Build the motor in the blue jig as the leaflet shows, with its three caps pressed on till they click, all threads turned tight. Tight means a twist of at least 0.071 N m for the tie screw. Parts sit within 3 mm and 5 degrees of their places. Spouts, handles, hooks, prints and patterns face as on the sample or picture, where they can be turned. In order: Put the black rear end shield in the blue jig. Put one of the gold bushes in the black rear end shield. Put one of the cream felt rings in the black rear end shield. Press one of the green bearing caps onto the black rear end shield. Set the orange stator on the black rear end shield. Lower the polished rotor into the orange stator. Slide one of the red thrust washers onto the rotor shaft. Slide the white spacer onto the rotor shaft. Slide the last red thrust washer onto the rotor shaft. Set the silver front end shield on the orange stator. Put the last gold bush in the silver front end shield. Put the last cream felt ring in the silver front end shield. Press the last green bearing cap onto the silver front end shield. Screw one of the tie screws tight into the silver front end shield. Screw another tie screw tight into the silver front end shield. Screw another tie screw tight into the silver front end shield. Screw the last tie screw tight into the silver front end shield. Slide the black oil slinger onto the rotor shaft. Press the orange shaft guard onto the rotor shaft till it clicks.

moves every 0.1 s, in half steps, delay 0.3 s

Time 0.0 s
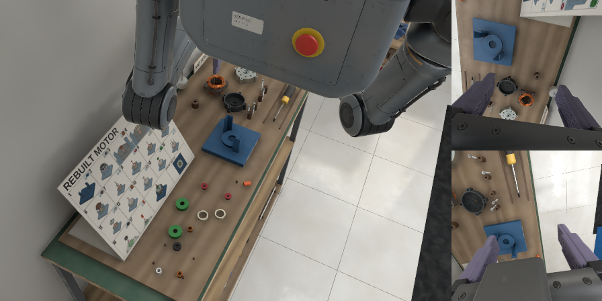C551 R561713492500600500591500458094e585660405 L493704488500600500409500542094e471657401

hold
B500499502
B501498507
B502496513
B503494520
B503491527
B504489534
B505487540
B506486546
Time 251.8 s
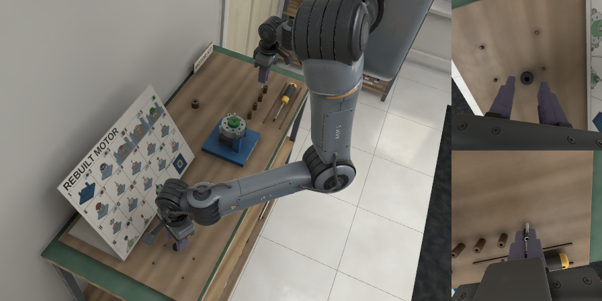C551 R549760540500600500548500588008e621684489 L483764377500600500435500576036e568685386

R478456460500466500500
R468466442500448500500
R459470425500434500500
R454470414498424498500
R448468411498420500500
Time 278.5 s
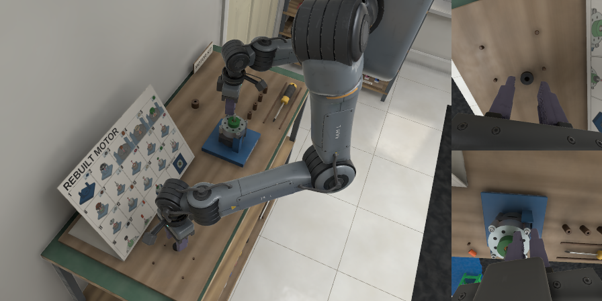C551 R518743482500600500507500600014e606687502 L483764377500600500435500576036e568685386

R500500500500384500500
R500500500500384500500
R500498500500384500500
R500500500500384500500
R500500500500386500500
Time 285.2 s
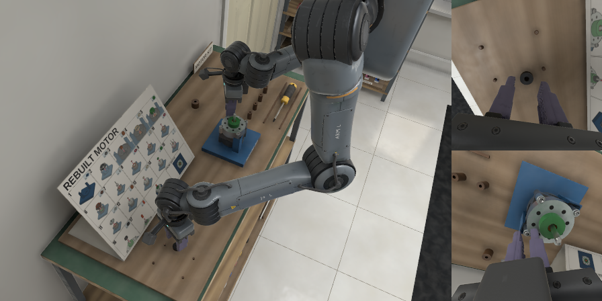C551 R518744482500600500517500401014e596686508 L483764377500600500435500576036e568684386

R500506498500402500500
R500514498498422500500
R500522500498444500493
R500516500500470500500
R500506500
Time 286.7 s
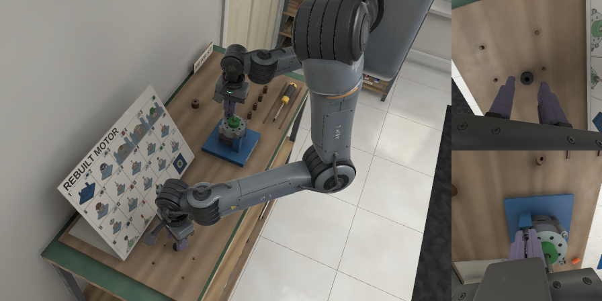C551 R518747482500600500593500463008e603687504 L483764377500600500435500576036e568684386

R500500500500526500500
R500500500500510500500
hold
hold
hold
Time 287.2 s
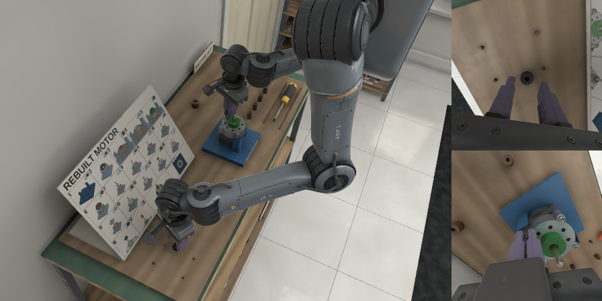C551 R518747482500600500568500426007e600687504 L483764377500600500435500576036e568684386

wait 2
R502486500500480500500
R504474501500456500500
R514476501500434500500
R527484498500418500500
R536492494500408500500
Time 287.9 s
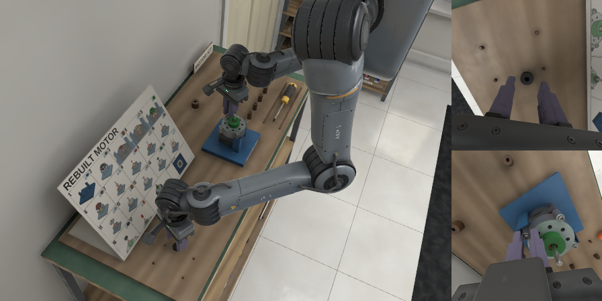C551 R518746482500600500571500430014e600687505 L483764377500600500435500576036e568684386

R537496492500404500500
R533500483500402500500
R528504476500402500500
R524508475500410500500
R519514480500420500500
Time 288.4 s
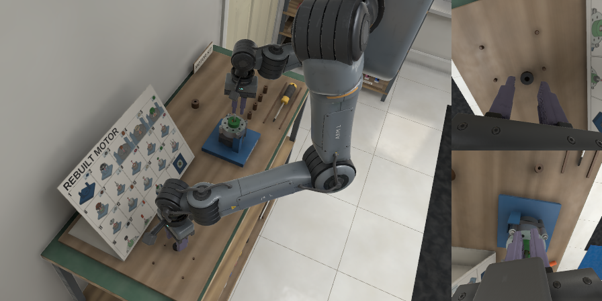C551 R525742481500600500600500500014e609686510 L483764377500600500435500576036e568685386

R511520488500436500500
R503524495500454498493
R500516498498476500500
R498506500498492500500
hold
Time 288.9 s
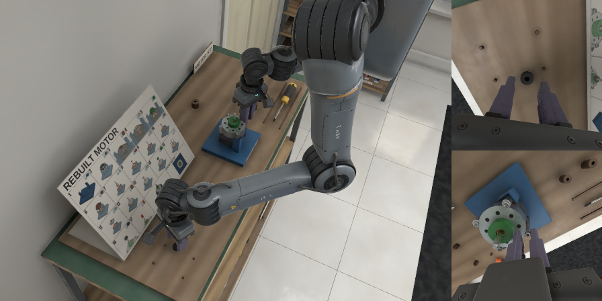C551 R531745476500600500570500571014e615686509 L483764377500600500435500576036e568684386

R498502500500504500500
R498502500500522500500
R498502498500544500497
R498502498500568500504
R498502498500586502500
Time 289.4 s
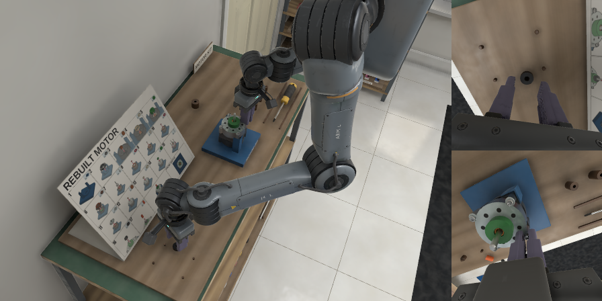C551 R531747476501600500562500579007e615686508 L483764377500600500435500576036e568684386

R498502498500594502500
R499502496500592500500
R499502496500576500500
R498502498500554500510
R498502498500532500506
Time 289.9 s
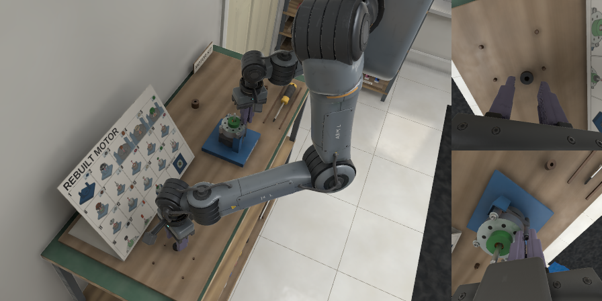C551 R531747476500600500596500528007e613686509 L483764377500600500435500576036e568684386

hold
hold
hold
hold
hold
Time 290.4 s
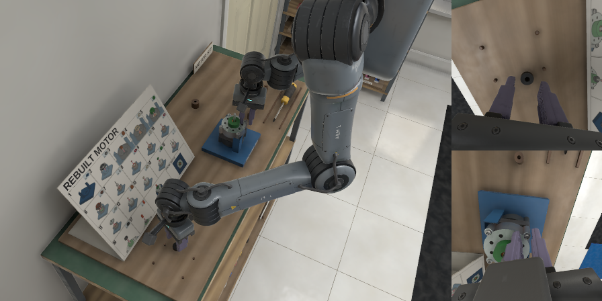C551 R531747476501600500599499486018e611686509 L483764377500600500435500576036e568685386

R500480500 L500520500
R500458500 L500538500
R500444502e492498535 L500538500
R502440502e491498533 L498526500502500502475
R506454508500492500500e494496527 L500514500
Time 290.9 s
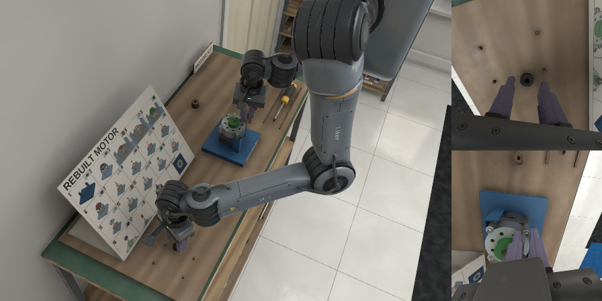C551 R531744476500600500599500486014e610686510 L483767377500600500435500576036e568685385

R511472515500484500516e508496518 L500504500500500500500
R523490528498470500500e532494511
R532500542498456500500e552492507
R538504550500448500500e563488502
R540504552502444500500
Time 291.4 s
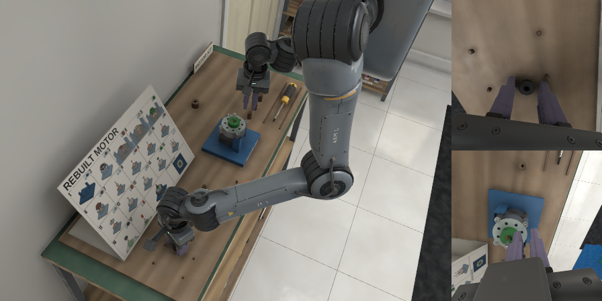C551 R533732478500600500600500495014e609685519 L483772377500600500435500576028e566685382

R539504554500444500500
R539504554500444500500
R540504552500444500500
R540504552502444500500
R540502552502444500500
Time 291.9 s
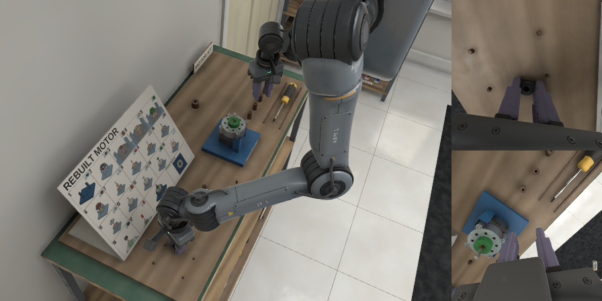C551 R542733491500600499592500539030e626682519 L483772377500600500435500576022e566685382

R537502553500442500500
R538504551500444500500
R536504549502448500500
R530502541502456500500
R522502530502468500500
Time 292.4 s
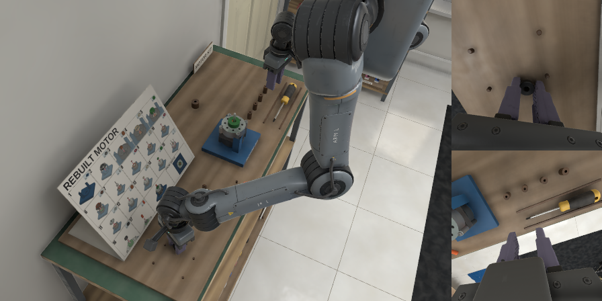C551 R554734507500600499555501584030e642677508 L483772377500600500435500576022e566685382

R511502515500484498500
hold
hold
hold
L503484505
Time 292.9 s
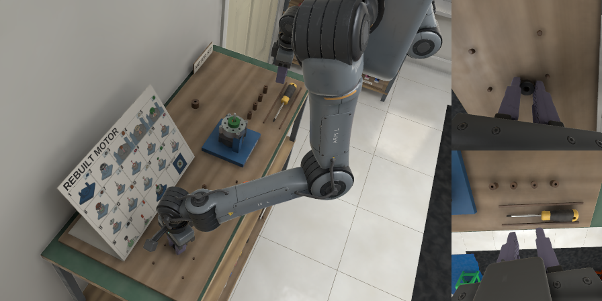C551 R560735515501600500528500596030e647673495 L483772377500600500435500576022e566685382

L507466516500502500500
R500500500 L516464536500504500500
L524466559500506500500
L532466577500510500500
L538464588500510500500
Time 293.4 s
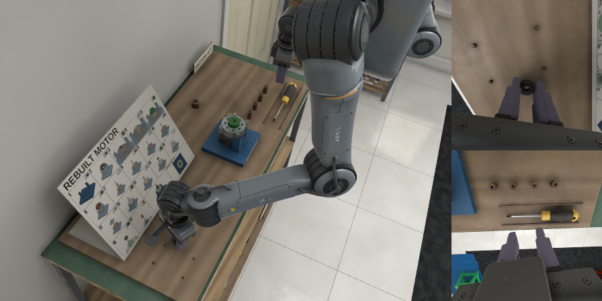C551 R560735515501600500528500596030e647674496 L484767380500600500436500577022e568684383

L541462593500510500500
L541462593500510498500
L538462595500510498500
R500500500 L538462595502512500500
L540462595502512500500
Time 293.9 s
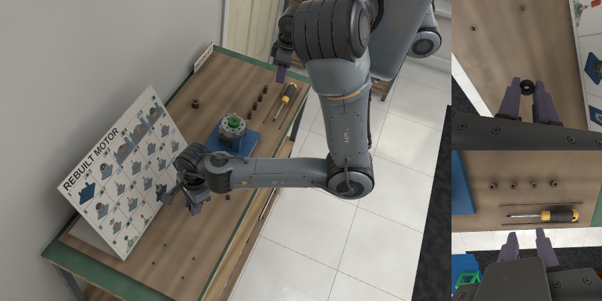C551 R560735515501600500528500596030e647674496 L494757402499600499443500582022e577681380

L541462593500510498500
L540460595500510498500
L540460595502510500500
L541462593502512500500e454514502
L539462593500512498500
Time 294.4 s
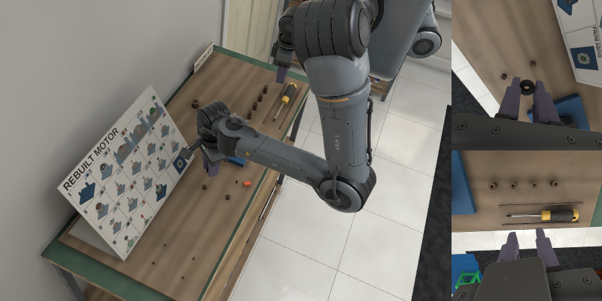C551 R560735515501600500528500596030e647673496 L505746428500600499452500588022e575681372

L540462595500510498500
L540464597500510500500
L539470593500510500500
L538476588500510498500
L531484571500508498500
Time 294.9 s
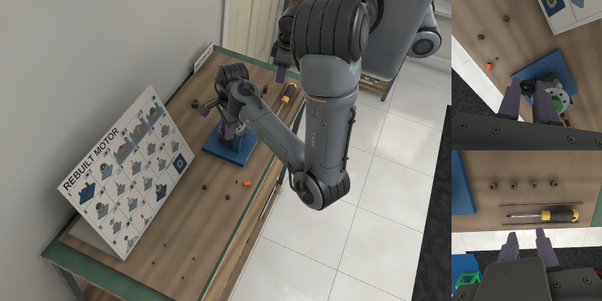C551 R560735515501600500528500596030e647674496 L516735454500600500461500592022e562685375

L520492548502506500500
L509496523
hold
hold
L500502500
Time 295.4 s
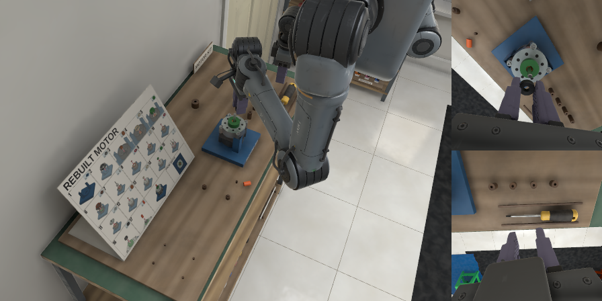C551 R560735515501600500528500596030e647674496 L524731473499600500468500595022e554687388

L498502500
L490504498
L485508495
L484512497
L490516498
L494520499
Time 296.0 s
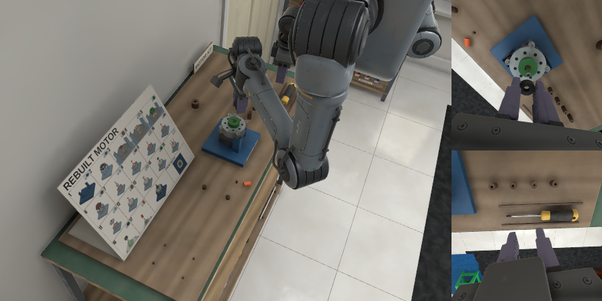C551 R560735515501600500528500596030e647674496 L523731473500600501468499595022e554687389

L498522500
L500524500
L500524500
L500528498
L500528498
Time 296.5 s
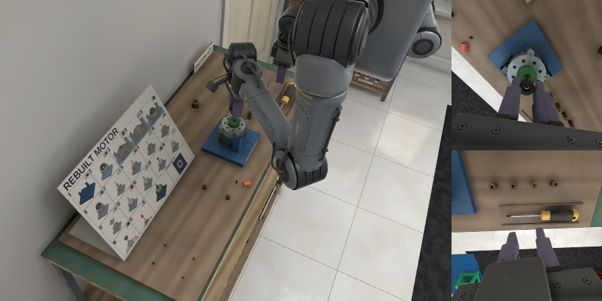C551 R560735515501600500528500596030e647674496 L521736472500600500468499595022e553687388

L500526498
L500524498
L500522498
L500520498
hold
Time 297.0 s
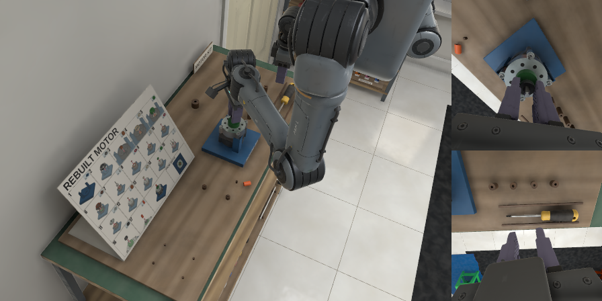C551 R560735515501600500528500596030e647674496 L521741473499600501468499595022e552687388

hold
L500508498
L500500498500500500510
L500500498500500500507
hold
hold
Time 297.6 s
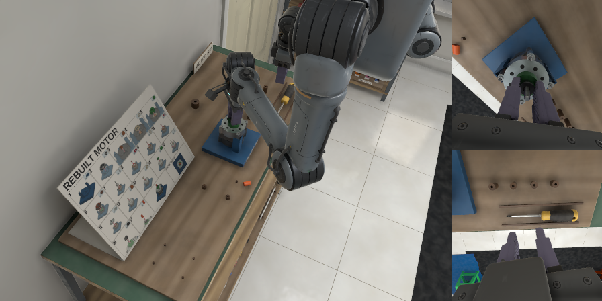C551 R560735515501600500528500596030e647674496 L521743473500600500468500595022e552687388

L500496500
L500478500
L500460498
L501452494
L505452487500500500497
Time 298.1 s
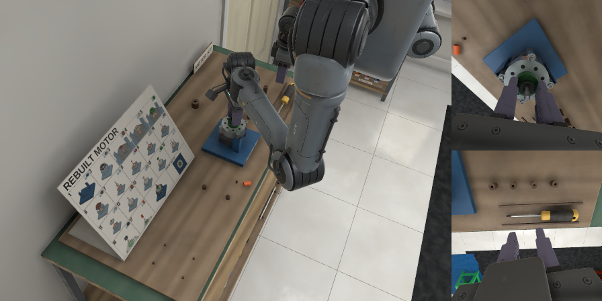C551 R560735515501600500528500596030e647674496 L521742472500600500468500595029e552687388

L511466468498502500500
L518486447
L519508435500502500500
L520528431500502500500
L522548431500502500500
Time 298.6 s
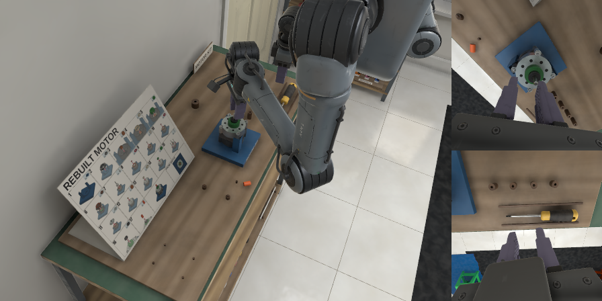C551 R560735515501600500528500596030e647674496 L523731467500600500469500595029e556687386

L522566431500502500500
L522574431500502500500
L521576433500502500500
L521574435500502500500
L518570438500502500500
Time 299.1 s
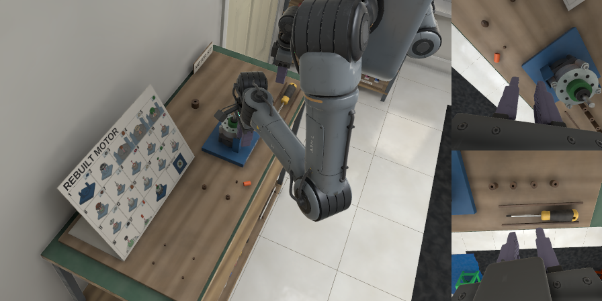C551 R560735515501600500528500596030e647674496 L528743448500600500470500596026e561683367

L514554454500502500500e487482464
L509536469e497488479
L507518485e498496489
Le498500498
L498500500
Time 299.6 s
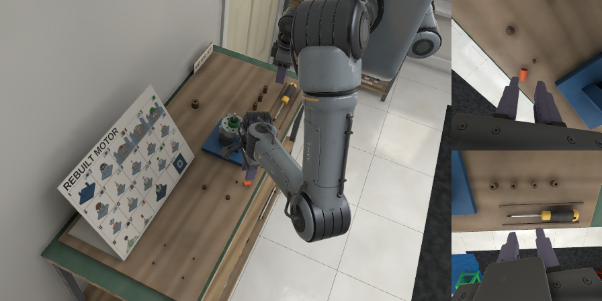C551 R560735514501600500528500596030e647674496 L533761433500600500472500596026e557677351

L500500502
hold
hold
L500520500
L500538502
L498538502
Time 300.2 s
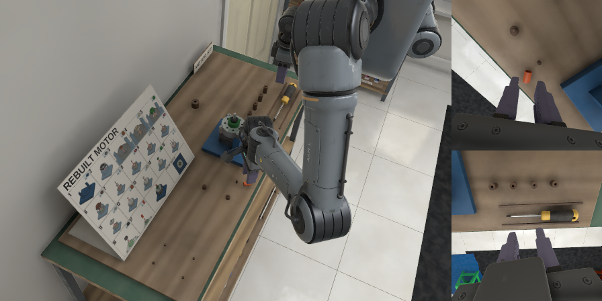C551 R560735515501600500528500596030e647674496 L533762432500600500472500596026e556676350

L500530502
L500522500
L500516500
hold
hold
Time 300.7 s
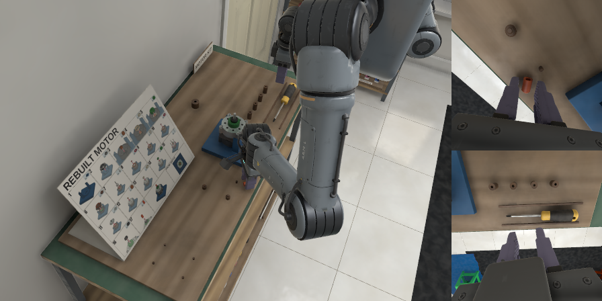C551 R560735515501600500528500596030e647674496 L533771432500600500472500596026e554678352

L500500500500500500474
hold
hold
hold
hold
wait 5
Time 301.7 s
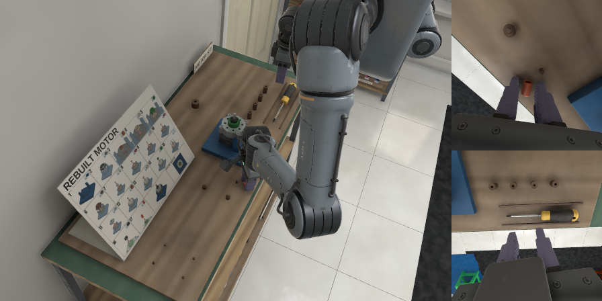C551 R560735515501600500528500596030e647674496 L533772432500600500472500596026e553678353

hold
hold
L496482501500492500500
L491464502500480500500
L478462505500448500500
L465466509500416500500
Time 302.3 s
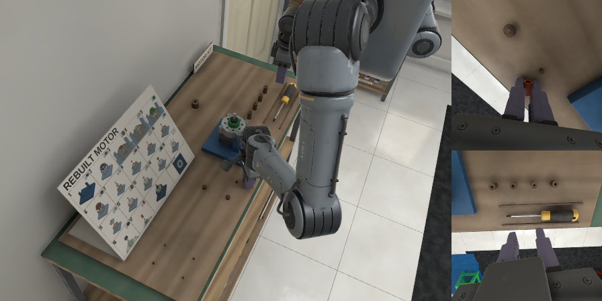C551 R560735515501600500528500596030e647674496 L533772432500600500472500596012e553678353

L457470511500400500500
L452474512500392500500
L450476511500390500500
L453476510498390500500
L453476510498392502500
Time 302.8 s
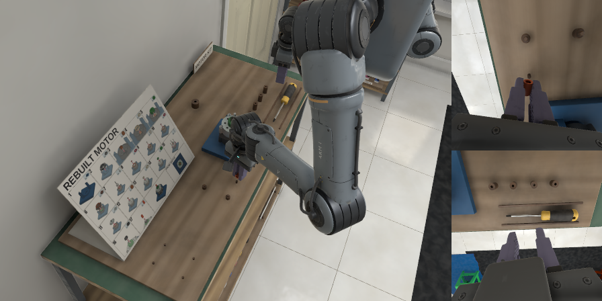C551 R560735515501600500528500596030e647674496 L525762434500600500418500557012e565678357

L452476512500392502500
L456474515503400503500
L464474516507410506500
L474472523514432511500e512500519
L486472528520454521500e537492510
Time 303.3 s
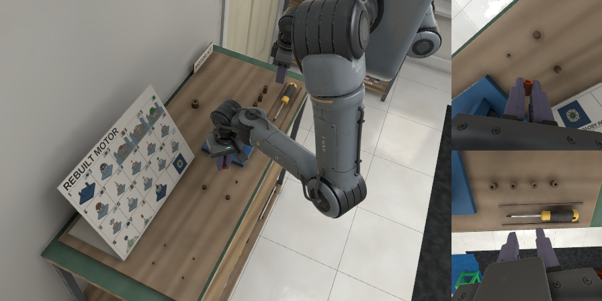C551 R560735515501600500528500596030e647674496 L512755437500600500410500457012e569682369

L498470534528478531500e566478498
L507466541532496540500e587466487
L511460543533506544500
L514458546535510545500
L516456547537510543500
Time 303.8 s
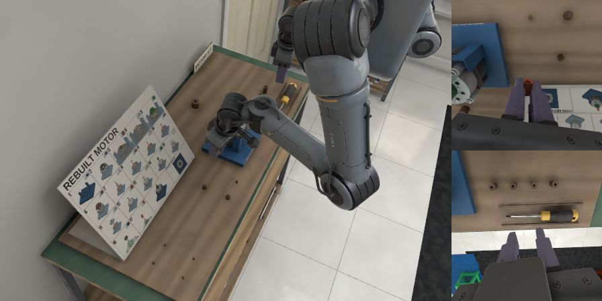C551 R560735515501600500528500596030e647674496 L507747444479596517439500421012e576680373

L520454548539512544500
L522454548539512544500
L522456546540512542500
L522464546540512542500
L523472544540510540500
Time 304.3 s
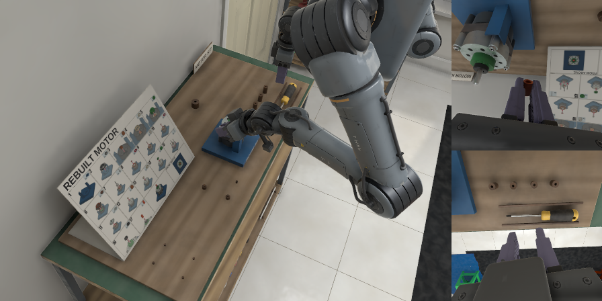C551 R560735515501600500528500596030e647674496 L511736457447570548433500426012e591670363

L523482542542510540500
L524490540541510538500
L521494535536508533500
L515498526529506525500
L509508514515504514500
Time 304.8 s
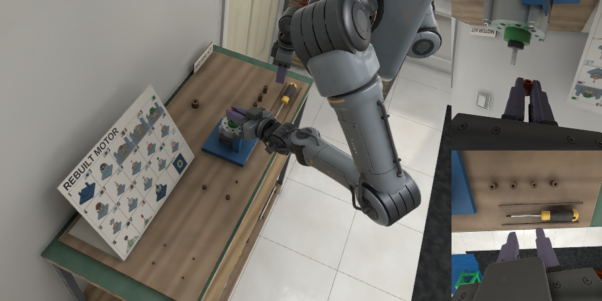C551 R560735515501600500528500596030e647674496 L517728469434523572426500433012e589670359

L503516505505502505500
L500512500
hold
hold
L500500500
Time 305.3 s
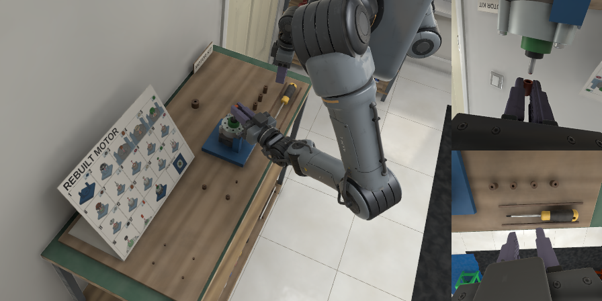C551 R560735515501600500528500596030e647674496 L520730473436500576424500436012e583675365

hold
L500506500
L500510500
L500514502
L500516500
L500514500
L500514500
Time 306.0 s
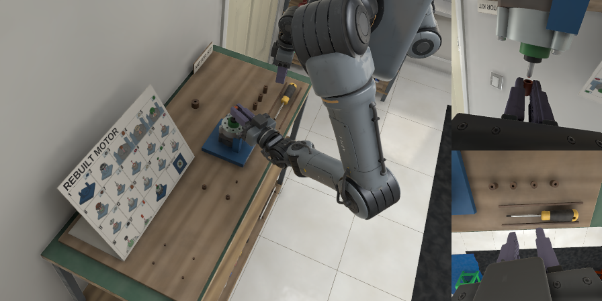C551 R560735515501600500528500596030e647674496 L520731473435500576424500435012e583676365

hold
hold
hold
L502512498
L502522498498500498500
